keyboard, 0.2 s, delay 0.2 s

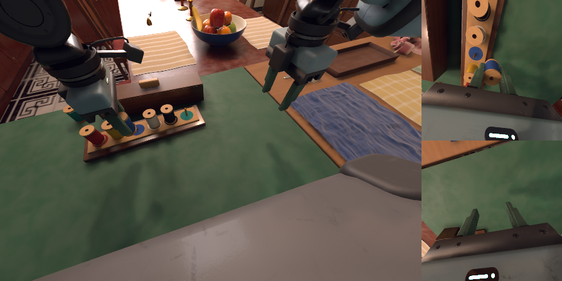R 159 230 278, -1 100 0, 37 0 -93, 60. L -201 254 209, 0 100 0, 38 0 -93, 31. Base. Camera 1137, 0 84 54, 100 0 0

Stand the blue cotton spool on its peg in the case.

L> a2 f1 w5 x30
